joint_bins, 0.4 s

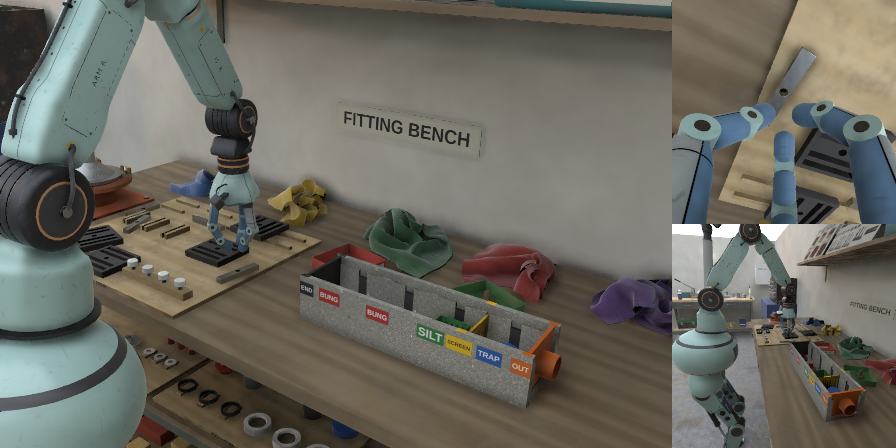R joints -5 22 120 -2 32 -77, 405 32 81, -1 -1 -100, 12 99 -2, 17, tips 0 -17 146, 14 8 146, -15 9 147. Torso joints 305. Base. Camera -472 -834 616, 76 54 -37, 59 -81 2

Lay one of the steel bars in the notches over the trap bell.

123 139 130 128 114 134 32 128 128 128 128 128 128 128 128 128 128 128 128 128
